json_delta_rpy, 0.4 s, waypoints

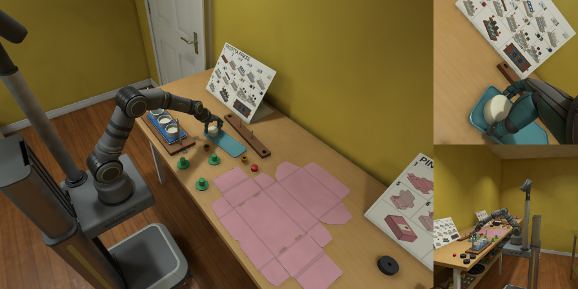R 589 72 915, 0 0 -100, 100 0 0, 64, tips 12 1 105, 20 77 105, 6 78 105. Base. Camera 42 -739 1780, 41 58 -71, 82 -58 0

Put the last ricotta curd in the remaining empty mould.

{"arm": {"position": {"x": -0.1, "y": -0.2, "z": 0.1}, "grip": 0.47, "thumb": {"thumb_x": 0.1, "thumb_y": 13.2, "thumb_z": 0.0}, "index": {"index_x": 0.0, "index_y": -13.8, "index_z": 0.0}, "middle": {"middle_x": -0.6, "middle_y": -12.1, "middle_z": 0.0}}, "base": {"forward": 0.2, "left": 0.0, "turn_left": 0.0}}
